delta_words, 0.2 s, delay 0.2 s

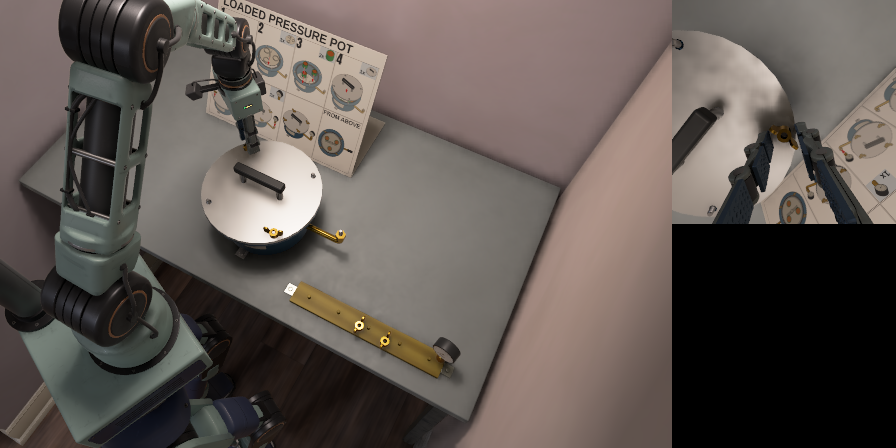R -186 921 708, -1 100 0, -47 -1 88, 31. Camera 1072, 0 88 48, 100 0 0

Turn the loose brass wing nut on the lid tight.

R right 0 close 22
